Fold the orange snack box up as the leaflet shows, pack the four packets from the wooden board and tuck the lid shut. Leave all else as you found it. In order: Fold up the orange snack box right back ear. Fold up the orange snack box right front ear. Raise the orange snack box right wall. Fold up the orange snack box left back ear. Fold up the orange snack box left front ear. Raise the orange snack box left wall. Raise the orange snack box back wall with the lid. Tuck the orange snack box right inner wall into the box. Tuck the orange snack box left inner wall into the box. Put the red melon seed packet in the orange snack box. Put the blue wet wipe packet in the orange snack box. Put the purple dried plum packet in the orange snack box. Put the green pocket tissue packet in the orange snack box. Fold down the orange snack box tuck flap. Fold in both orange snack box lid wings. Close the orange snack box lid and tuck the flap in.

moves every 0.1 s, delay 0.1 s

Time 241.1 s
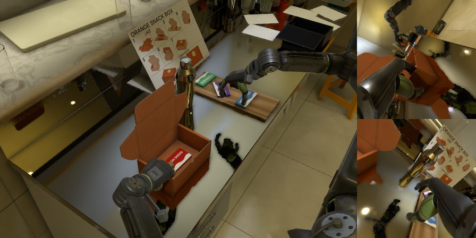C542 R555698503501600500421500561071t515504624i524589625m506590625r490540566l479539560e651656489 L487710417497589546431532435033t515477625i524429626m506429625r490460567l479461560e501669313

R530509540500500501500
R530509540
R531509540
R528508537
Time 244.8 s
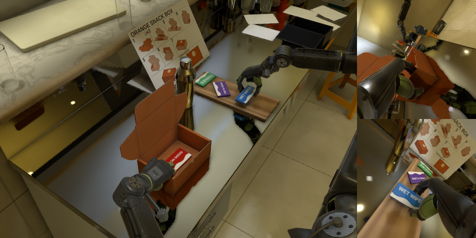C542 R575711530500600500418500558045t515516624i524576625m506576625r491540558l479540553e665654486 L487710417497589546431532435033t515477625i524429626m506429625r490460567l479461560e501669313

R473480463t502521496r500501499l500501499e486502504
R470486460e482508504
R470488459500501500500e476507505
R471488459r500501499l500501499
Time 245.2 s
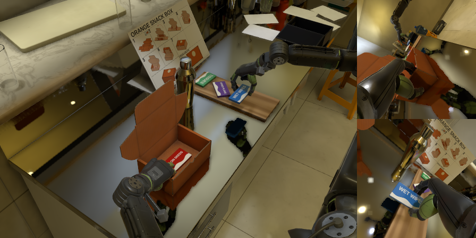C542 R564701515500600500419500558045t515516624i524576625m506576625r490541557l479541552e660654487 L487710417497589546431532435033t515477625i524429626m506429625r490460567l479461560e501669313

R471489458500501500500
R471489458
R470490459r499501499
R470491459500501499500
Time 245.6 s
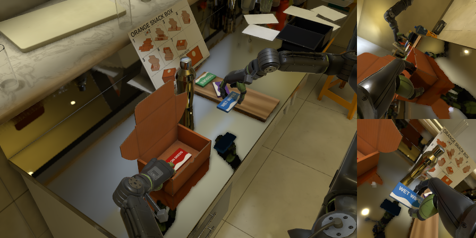C542 R551696498500600500420500560045t515516624i524576625m506576625r490542556l478542551e647657489 L487710417497589546431532435033t515477625i524429626m506429625r490460567l479461560e501669313

R469492460
R468494460
R467496461
R467497461500501500500e454503489
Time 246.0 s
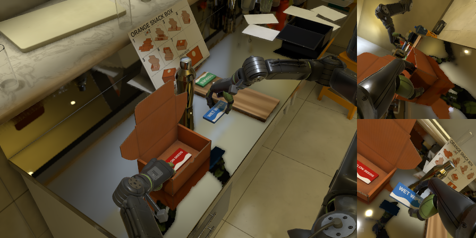C542 R536693480500600500421500561045t515516624i524576625m506576625r489542556l478542551e628661488 L487710417497589546431532435033t515477625i524429626m506429625r490460567l479461560e501669313

R466499462e454501486
R465500463500501500500
R465501463
R466502464
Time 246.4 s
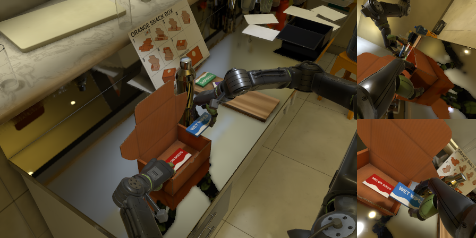C542 R521693464501600500422501562045t515516624i524576625m506576625r489542556l478542551e608662482 L487710416497589546431532435033t515477625i524429626m506429625r490460567l479461560e501669313

R467509467
R469518472500501501500
R477532484e483511481
R486542496
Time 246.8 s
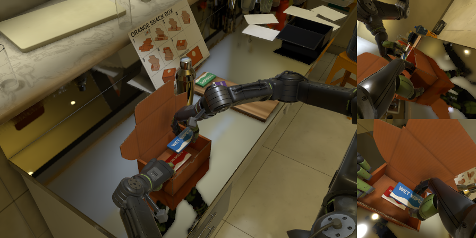C542 R505698449501600500422500563045t515516624i524576625m506576625r489542556l478542551e591664470 L487710416497589546431532435033t515477625i524429626m506429625r490460567l479461560e501669313

R493539502
R497530502
R499522501
R500515501
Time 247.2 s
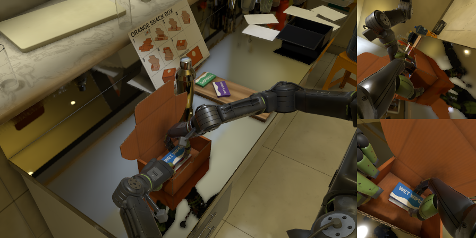C542 R500714448501600500422500563045t515516624i524576625m506576625r489542556l478542551e590671466 L487711416497589546431532435033t515477625i524429626m506429625r490460567l479461560e501669313

R501508501
hold
hold
hold
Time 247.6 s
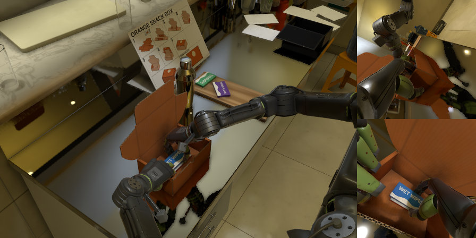C542 R500719448500600500422500563045t515516624i524576625m506576625r489542556l478542551e590673465 L487711416497589546431532435033t515477625i524429626m506429625r490460567l479461560e501669313

hold
hold
R502499501
R503499501
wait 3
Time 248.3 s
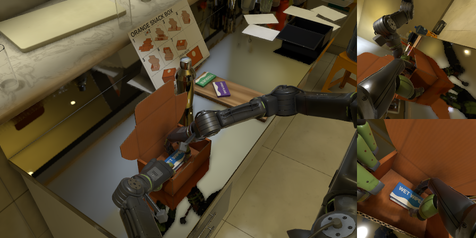C542 R501719448500600500422500563045t515516624i524576626m506576625r489542556l478542551e591673465 L487710416497589546431532435033t515477625i524429626m506429625r490460567l479461560e501669313

Rt500511499i500494500m500495499
Rt501500500i500499500m500499500
Rt500498500i500502500m500502500
Rt500496500i500504500m500504500
Rt500493500i500509500m500510500r500499502l500499501
Rt500493500m500508500r500498506l501497503
Rt500496500r500499505l501498505
Ri500501500m500501500r500499503
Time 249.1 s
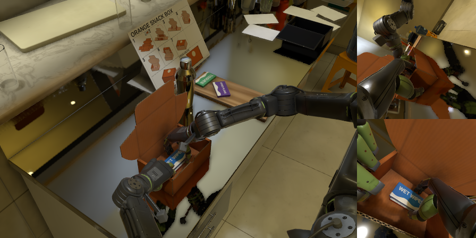C542 R501719448500600500422500563061t515508625i524584626m506584626r490541558l478540552e591673465 L487711416497589546431532435033t515477625i524429626m506429625r490460567l479461560e501669313

R502487500t500501500r500500502l500500502
R504467498r500500502l500501503e496484506
R506453499
R510449501500499500500r500500502l500500503
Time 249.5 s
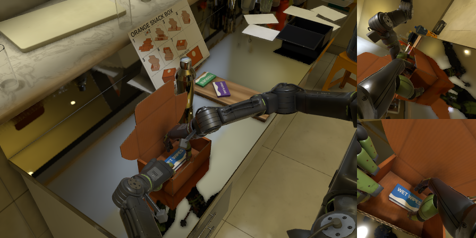C542 R501710448500600500422500563062t515508625i524585626m506585625r490541562l478540557e590667468 L487711416497589546431532435033t515477625i524429626m506429625r490460567l479461560e501669313

R517458510500498499500t500492500i500509500m500508500r500500502
R527474523500496499500r500500502
R534486532499495500500r500500502l501500501
R537493535499495500500e542496527
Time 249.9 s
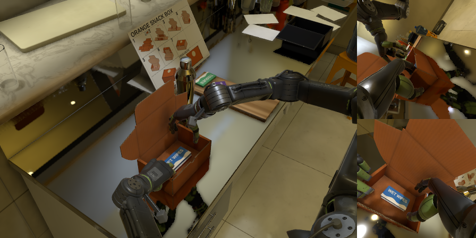C542 R508695453500600501420500560074t515503625i524592626m506591626r490541564l478539559e595663474 L487711416497589546431532435033t515477625i524429626m506429625r490460567l479461560e501669313

R537496536500495500500m500501500e544495524
R535497536500494500500e545496520
R535497536500494500500e546495517
R534498537500494500500
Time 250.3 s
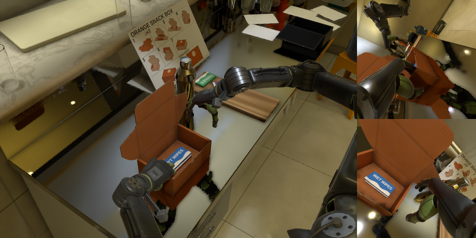C542 R524693469500600500415500553079t515500625i524594626m506594626r490541566l479539560e615661484 L487710416497589546431532435033t515477625i524429626m506429625r490460567l479461560e501669313

R533498538500493500500
R532500539500493500500
R531501539500493500500
R530501540500492500500
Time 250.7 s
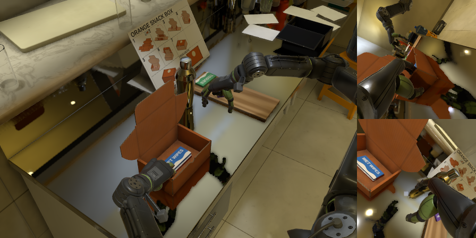C542 R539693485500600500410500544079t515500624i524594626m506594626r490541566l479539560e635659489 L487710416497589546431532435033t515477625i524429626m506429625r490460567l479461560e501669313

R529501541500492500500
R529501541500492500500
R529502540500492500500
R528502541500491501500
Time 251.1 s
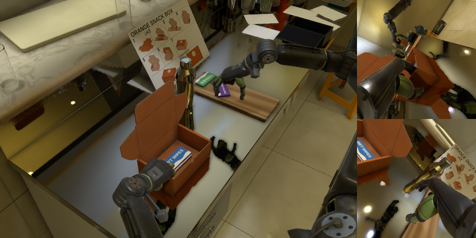C542 R552694504500600500406500533079t515500624i524594626m506594626r490541566l479539560e650656489 L487710417497589546431532435033t515477625i524429626m506429625r490460567l479461560e501669313

R528503541500491500500e515493498
R528502541501492500500
R522500531501494500500
R511500513500497500500
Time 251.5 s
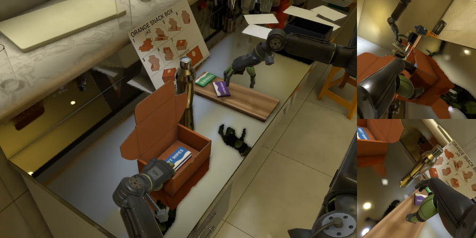C542 R564696522500600500402500521079t515500624i524594626m506594626r490541566l479539560e657653488 L487710417497589546431532435033t515477625i524429626m506429625r490460567l479461560e501669313

hold
hold
hold
hold
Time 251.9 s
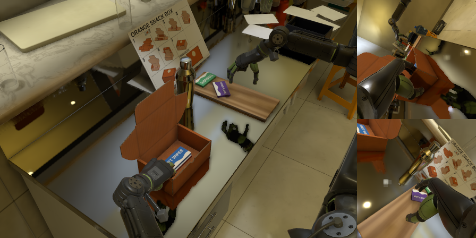C542 R567696526500600500402500518079t515500624i524594626m506594626r490541566l479539560e657653488 L487710417497589546431532435033t515477625i524429626m506429625r490460567l479461560e501669313

R499499498
hold
hold
R500498498
hold
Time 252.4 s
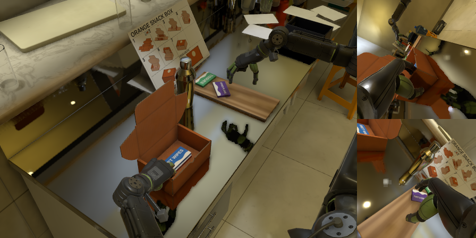C542 R567696526500600500402500518079t515500624i524594626m506594626r490541566l479539560e657653488 L487710417497589546431532435033t515477625i524429626m506429625r490460567l479461560e501669313

hold
R502498499 L501499499 B500500501
R505499498 L502499501500501500500 B501499503
R509499497500501500500 L503499502 B502497507
R513499498500502500500 L504499504500502500500 B503495511
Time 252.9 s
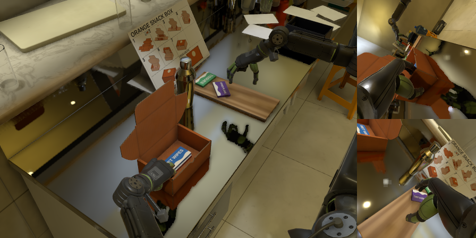C542 R567696525500600500402500518079t515500624i524594626m506594626r490541566l479539560e657653488 L487710417497589546431532435033t515477625i524429626m506429625r490460567l479461560e501669314

R517499498500503500500 L506499505500503500500 B504494515
R520499497500504500500 L507499506500504500500 B505494517
R521499496500504500500 L507499507500504500500 B505493519
R522499495500504500500 L507499507501504500500 B505492520
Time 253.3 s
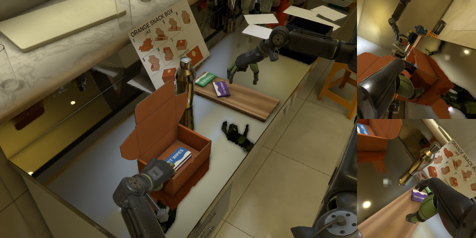C542 R567696525500600500402500518079t515500624i524594626m506594626r490541566l479539560e659650491 L487710417497589546431532435033t515477625i524429626m506429625r490460567l479461560e503669314

R524499495500504500500 L508499507500504500500 B506492521
R525499496500504500500 L509499508500504500500 B506492521
R522499496500504500500 L507499507500504500500 B506493520
R520498496500504500500 L507499506500504500500 B505493518
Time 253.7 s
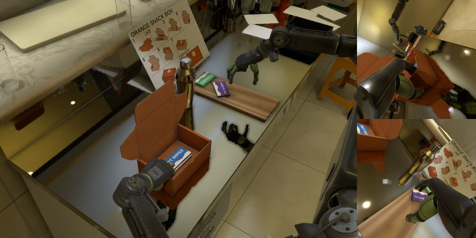C542 R567696526500600500402500518079t515500624i524594626m506594626r490541566l479539560e661643497 L487711417497589546431532435033t515477625i524429626m506429625r490460567l479461560e507670316

R518498496500503499500 L506499505500503500500 B505494516
R516499496500502500500 L505499504501502500500 B504495514
R513499497500502500500 L504498503501502500500 B503496511
R508498498 L503499501 B502497507
